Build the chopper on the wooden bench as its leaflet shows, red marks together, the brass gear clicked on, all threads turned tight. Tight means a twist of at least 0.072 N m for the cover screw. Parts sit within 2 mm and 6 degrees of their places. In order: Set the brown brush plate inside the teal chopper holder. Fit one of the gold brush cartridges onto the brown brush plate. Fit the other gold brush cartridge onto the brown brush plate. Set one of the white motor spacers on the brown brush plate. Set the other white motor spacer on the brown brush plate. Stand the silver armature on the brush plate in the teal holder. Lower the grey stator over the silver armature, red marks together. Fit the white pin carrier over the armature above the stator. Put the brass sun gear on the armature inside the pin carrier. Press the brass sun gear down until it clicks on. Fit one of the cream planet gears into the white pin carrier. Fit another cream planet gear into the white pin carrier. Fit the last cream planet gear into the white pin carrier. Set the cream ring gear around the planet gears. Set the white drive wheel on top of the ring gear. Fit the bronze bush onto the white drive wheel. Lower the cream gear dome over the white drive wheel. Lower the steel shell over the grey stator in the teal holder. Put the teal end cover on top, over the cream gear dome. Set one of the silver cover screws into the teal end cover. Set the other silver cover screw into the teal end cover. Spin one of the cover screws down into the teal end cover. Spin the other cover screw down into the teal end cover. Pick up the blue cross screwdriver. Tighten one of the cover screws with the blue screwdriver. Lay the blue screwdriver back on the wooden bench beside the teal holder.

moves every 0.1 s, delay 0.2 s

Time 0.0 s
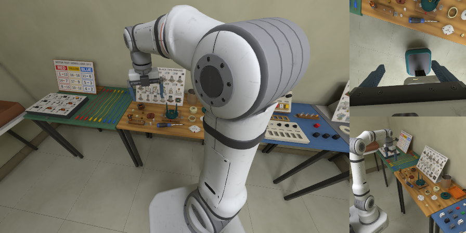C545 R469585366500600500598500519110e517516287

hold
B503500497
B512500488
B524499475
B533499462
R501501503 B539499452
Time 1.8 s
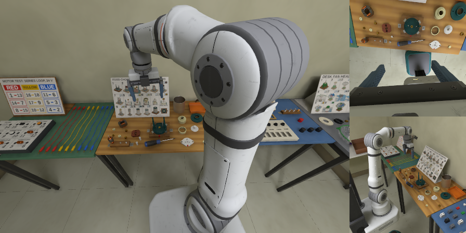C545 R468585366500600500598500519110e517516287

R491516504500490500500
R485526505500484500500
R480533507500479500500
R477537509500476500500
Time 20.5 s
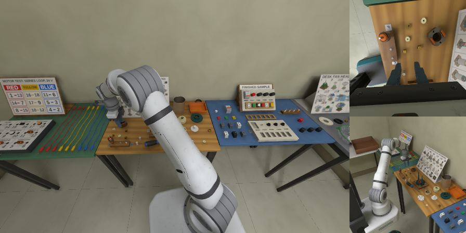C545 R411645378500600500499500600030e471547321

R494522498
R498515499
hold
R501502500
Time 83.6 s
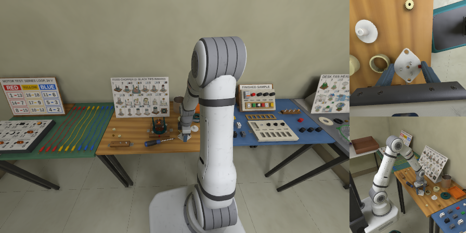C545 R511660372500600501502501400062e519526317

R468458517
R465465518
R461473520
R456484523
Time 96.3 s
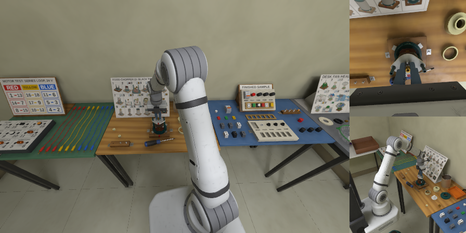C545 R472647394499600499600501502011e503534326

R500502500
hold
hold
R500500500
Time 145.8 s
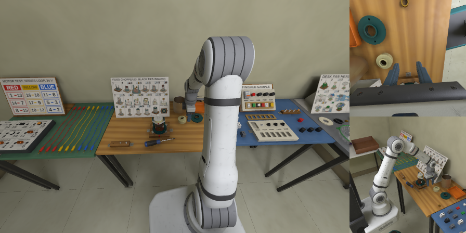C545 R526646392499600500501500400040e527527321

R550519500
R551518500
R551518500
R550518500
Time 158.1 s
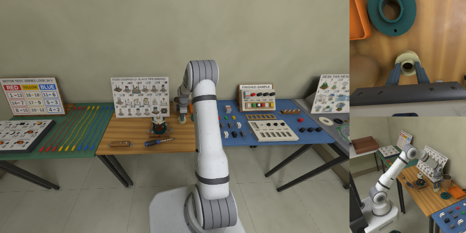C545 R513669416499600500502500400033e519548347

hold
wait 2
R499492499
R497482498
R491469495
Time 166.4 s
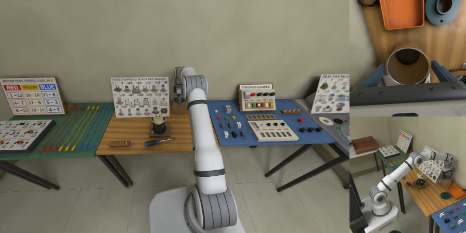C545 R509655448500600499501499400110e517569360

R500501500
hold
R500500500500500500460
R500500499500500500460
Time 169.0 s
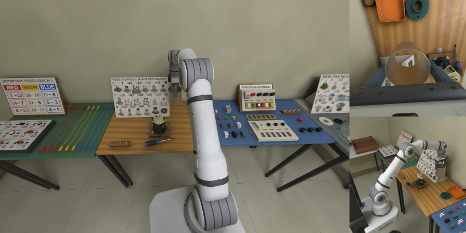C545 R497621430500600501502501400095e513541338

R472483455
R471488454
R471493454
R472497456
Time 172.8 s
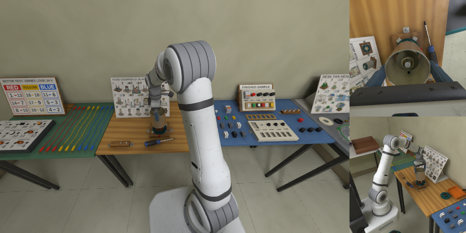C545 R472637392499600500502500400095e505529319

R500505500
R500505500
R500505500
R500505499
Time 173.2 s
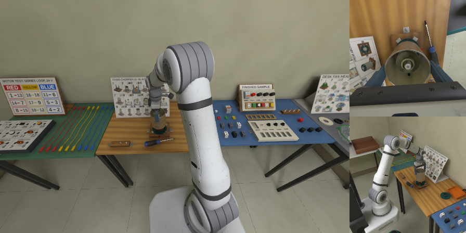C545 R472639393499600500502500400095e504530321

R500505499
R500505500
R500505500
R501505500
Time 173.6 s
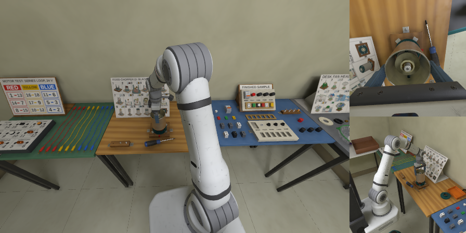C545 R472642393499600500502500400095e504531322

R500505500
R500505500
R500505500
R500505500
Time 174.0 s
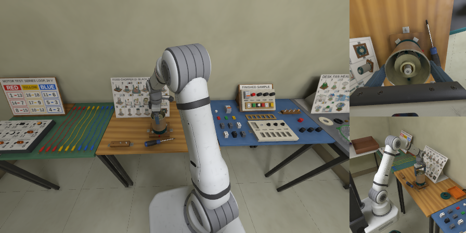C545 R472644393499600500502500400095e503531323

R500505500
R500505499
R500505499
R500505500
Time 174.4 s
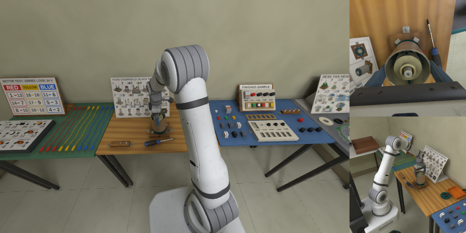C545 R472647393499600500502500400095e503532324

R500504500
R500503500
hold
hold
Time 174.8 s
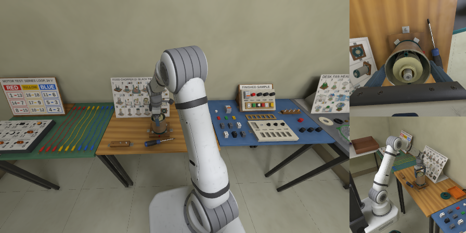C545 R472649393499600500502500400095e503533325

R501500500500500500510
R501500500500500500505
hold
hold
R500498499
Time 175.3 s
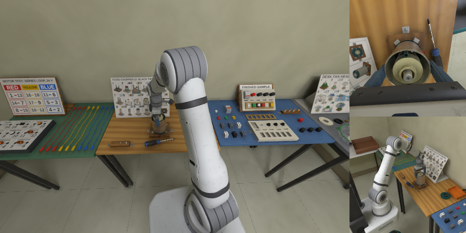C545 R472649393499600500502500400104e503533325

R500491499
R500483500
R500473501
R502466501
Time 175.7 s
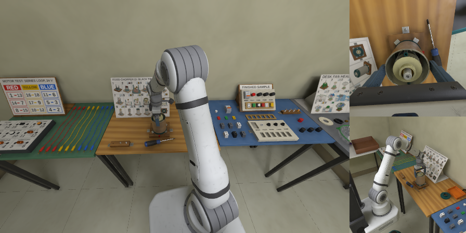C545 R472645393499600500502500400100e503532323

R512469505
R524478510
R536490516499500500500
R544499519499500500460
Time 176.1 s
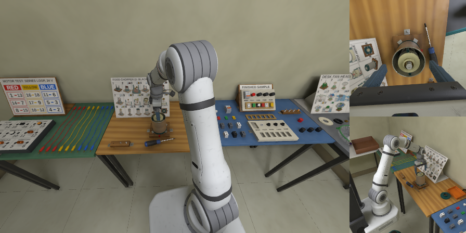C545 R477633395499600500502500400100e507528319

R548506520
R549509520
R546516520
R544522520
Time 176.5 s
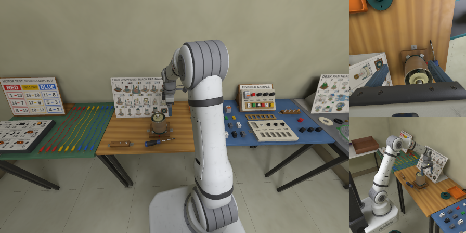C545 R497635403499600499502499400085e515530324

R542526519
R542527518
R542528517501500499500
R542528517
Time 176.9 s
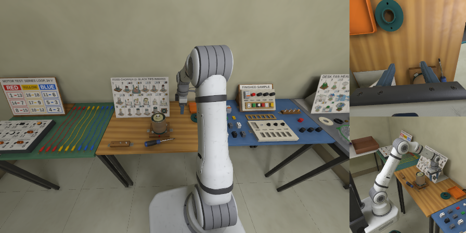C545 R515645410499600499502499400060e522535333

R541528517
R540527518
R535525515
R529522512
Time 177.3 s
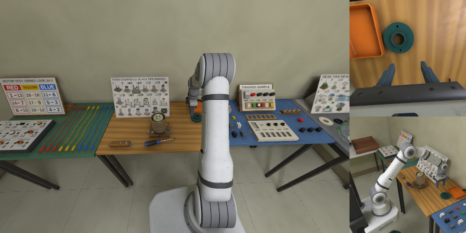C545 R532657418499600500502500400060e529543342

R520517508
R512513505
R504506502
R501502500
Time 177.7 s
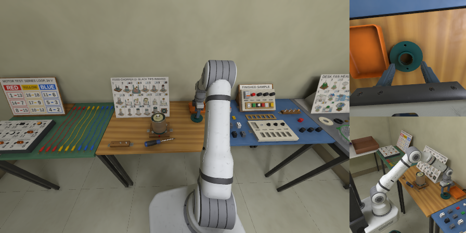C545 R542665421499600500502500400060e534550347

hold
hold
R500505500
R500509501
R501514501
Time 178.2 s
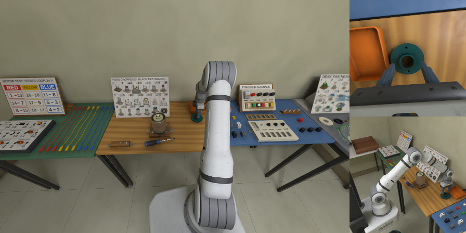C545 R542665421500600500502500400060e534550348

R501515500
R500513499
R500509500
R500504500
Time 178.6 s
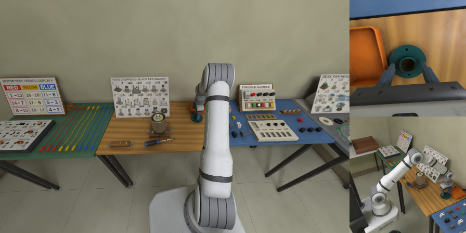C545 R542671422500600500502500400060e535553350

hold
R500500500500500500460
R500500500500500500460
R500500500500500500460
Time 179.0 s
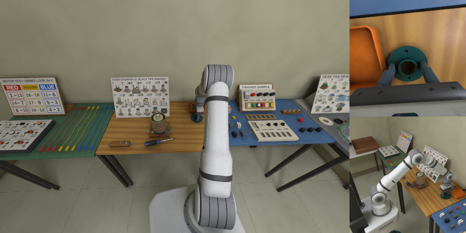C545 R542673422500600500502500400060e535554351

R500500500500500500460
R500500500500500500460
R500500500500500500490
R500500500500500500490
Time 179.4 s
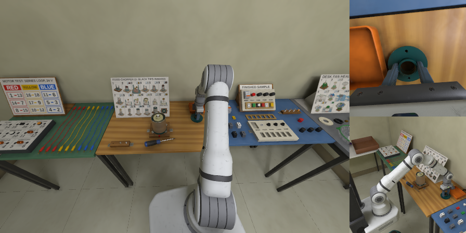C545 R542673422500600500502500400043e535554351

R500500500500500500490
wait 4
R500491499
R499481499
R496469498501500500500
R490463496
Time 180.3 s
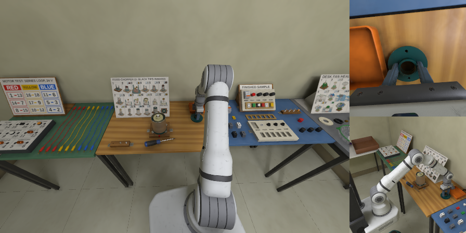C545 R542671422500600500502500400043e534552349

R479462490
R467466486
R461469483
R459471482
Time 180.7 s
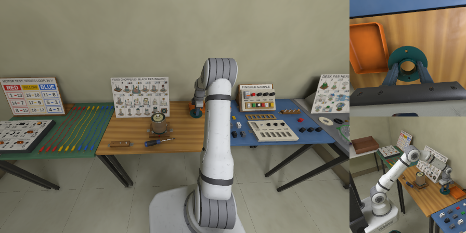C545 R536656419500600501502501400043e530543341

R459472482
R458473482
R458473482
R459473482
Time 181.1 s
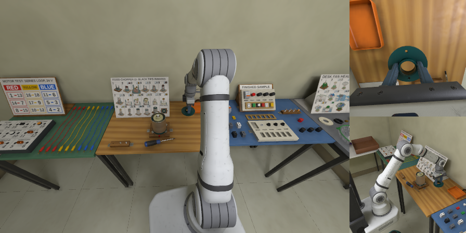C545 R518644412500600501502501400043e522534332

R458474482
R457477481
R455483480
R454488480
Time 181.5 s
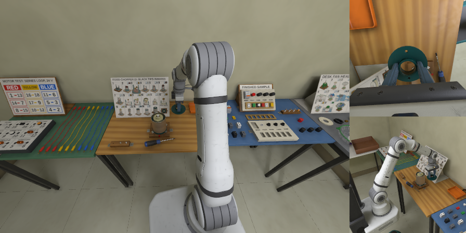C545 R501633404500600501502501400043e515529323

R454494480
R456499481
R465508485
R476515490
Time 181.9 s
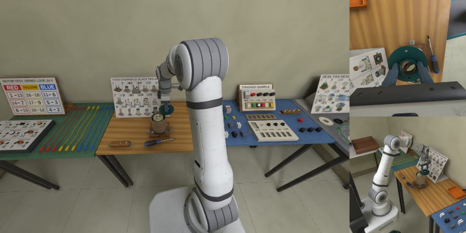C545 R481629396500600501502501400043e509527318

R488517495
R496514498
R499508499
hold
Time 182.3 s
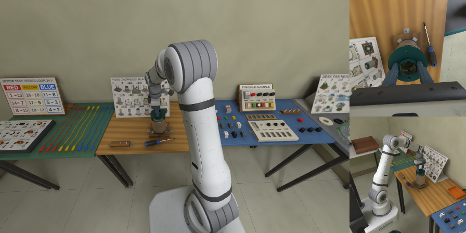C545 R472635393500600500502500400043e505529319

hold
R501499500
hold
hold
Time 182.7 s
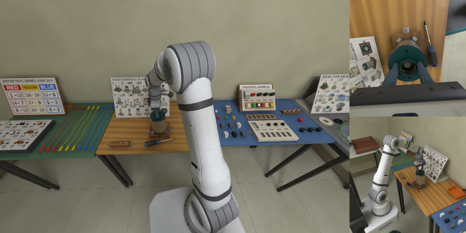C545 R472636392500600500502500400043e505529319

R500500500
R500501500
R500501500499500501500
R501501500
R501502500
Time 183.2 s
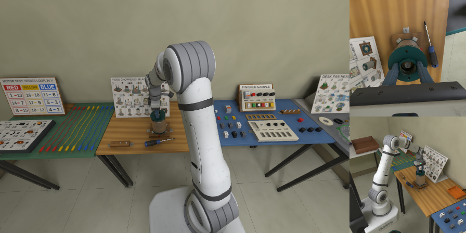C545 R472637393499600500502500400043e505529320

R500502500
R500502500
R500502500
R500503500
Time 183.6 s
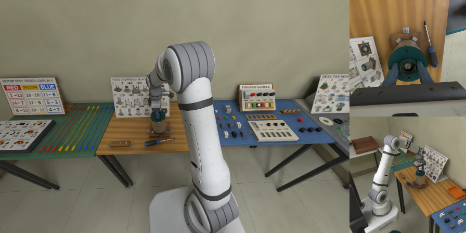C545 R472638393499600500502500400043e505530320

R500505500
R500505499
R500504499
R500503500
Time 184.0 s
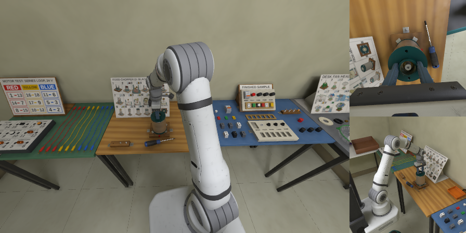C545 R472639393499600500502500400043e505530321

hold
hold
hold
R500500499500500500510
R500500499500500500506
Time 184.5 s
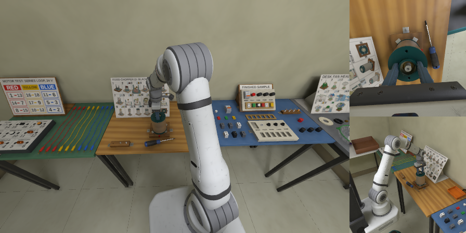C545 R472640393499600500502500400043e504530321

hold
hold
R500499500
R500492500
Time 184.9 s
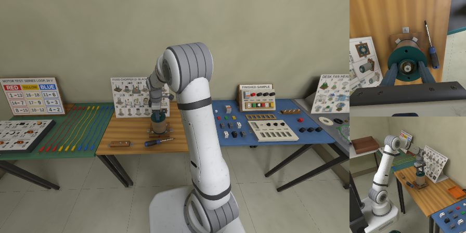C545 R472640392499600500502500400049e504530321

R498484499501500500500
R490481493
R479483485
R468492477
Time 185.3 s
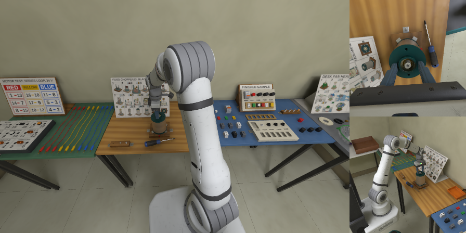C545 R471635391499600501502501400049e505529318

R462502472500500499476
R461515471
R463526474
R466533476
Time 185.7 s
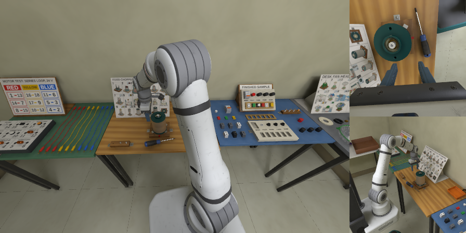C545 R456636381500600501502501400040e499528314

R468537477
R470538478
R471538480
R475534482
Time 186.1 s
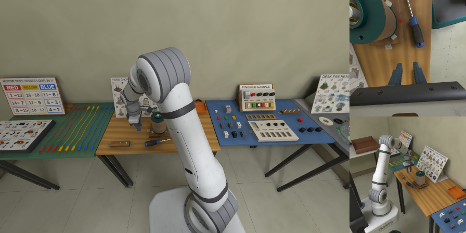C545 R442651371500600501502501400025e489533316

R479529485
R486521490
R492515494
R497508497
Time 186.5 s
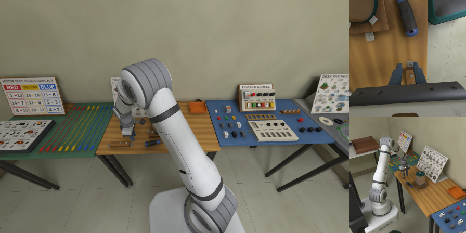C545 R433663365500600501502501400025e480539318

hold
hold
R495501500
R490502500499500500500
R483504499
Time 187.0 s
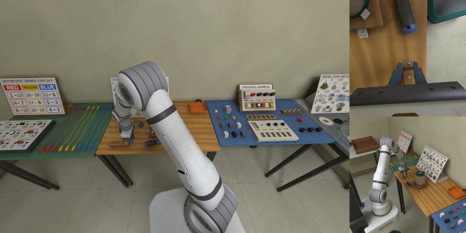C545 R432665365500600501502501400025e478540318

R479506499
R479507498
R483507498
R490507500
